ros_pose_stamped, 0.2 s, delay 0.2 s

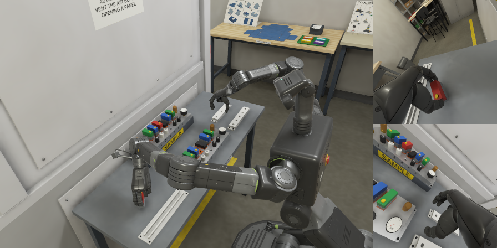R 494 -232 141, 0 1 -100, 100 1 0, 64, tips 15 7 124, 24 86 125, 6 87 125, -10 40 66, -21 39 60. L 547 401 50, 0 0 -100, 56 -83 0, 49, tips 15 -15 124, 24 -79 125, 6 -79 125, -10 -40 61, -21 -40 55. Base. Camera -56 893 970, 46 -66 -60, -84 -53 -6
right_pose: {position: {x: 0.4941, y: -0.2323, z: 0.1411}, orientation: {x: -0.704, y: -0.710, z: -0.003, w: 0.001}}
right_gripper: {position: 0.0645}
right_thumb: {thumb_x: 0.0151, thumb_y: 0.0069, thumb_z: 0.1243}
right_index: {index_x: 0.0236, index_y: 0.0863, index_z: 0.1253}
right_middle: {middle_x: 0.0064, middle_y: 0.0865, middle_z: 0.1254}
right_ring: {ring_x: -0.0096, ring_y: 0.0402, ring_z: 0.0659}
right_little: {little_x: -0.0211, little_y: 0.0390, little_z: 0.0596}
left_pose: {position: {x: 0.5470, y: 0.4013, z: 0.0504}, orientation: {x: -0.956, y: -0.294, z: 0.000, w: 0.002}}
left_gripper: {position: 0.0493}
left_thumb: {thumb_x: 0.0150, thumb_y: -0.0149, thumb_z: 0.1244}
left_index: {index_x: 0.0241, index_y: -0.0791, index_z: 0.1253}
left_middle: {middle_x: 0.0063, middle_y: -0.0793, middle_z: 0.1253}
left_ring: {ring_x: -0.0096, ring_y: -0.0402, ring_z: 0.0608}
left_little: {little_x: -0.0207, little_y: -0.0396, little_z: 0.0551}
base: {forward: 0.0000, left: 0.0000, turn_left: 0.000}

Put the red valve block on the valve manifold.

right_pose: {position: {x: 0.4939, y: -0.2326, z: 0.1412}, orientation: {x: -0.704, y: -0.710, z: -0.004, w: 0.001}}
right_thumb: {thumb_x: 0.0150, thumb_y: 0.0071, thumb_z: 0.1243}
right_index: {index_x: 0.0236, index_y: 0.0864, index_z: 0.1253}
right_middle: {middle_x: 0.0064, middle_y: 0.0869, middle_z: 0.1254}
right_ring: {ring_x: -0.0096, ring_y: 0.0410, ring_z: 0.0658}
right_little: {little_x: -0.0209, little_y: 0.0389, little_z: 0.0597}
left_pose: {position: {x: 0.5477, y: 0.4010, z: 0.0674}, orientation: {x: -0.956, y: -0.295, z: 0.000, w: 0.002}}
left_gripper: {position: 0.0344}
left_thumb: {thumb_x: 0.0200, thumb_y: -0.0629, thumb_z: 0.1062}
left_index: {index_x: 0.0217, index_y: -0.0539, index_z: 0.1191}
left_middle: {middle_x: 0.0052, middle_y: -0.0550, middle_z: 0.1173}
left_ring: {ring_x: -0.0096, ring_y: -0.0411, ring_z: 0.0569}
left_little: {little_x: -0.0209, little_y: -0.0407, little_z: 0.0524}
base: {forward: 0.0001, left: 0.0000, turn_left: 0.000}
